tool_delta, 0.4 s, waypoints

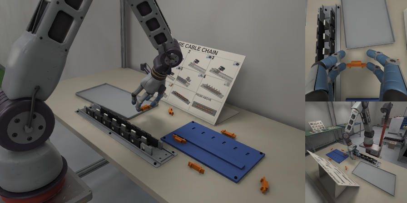R -24 418 888, -34 89 31, 73 4 69, 51, tips 18 -33 146, 18 34 146, -18 35 147, -18 -35 147. Base. Camera 1341, 1 42 91, 100 -3 0

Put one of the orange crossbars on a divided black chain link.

R580430537505548503500t500500500i500500500m500496500r500504499 B500500500
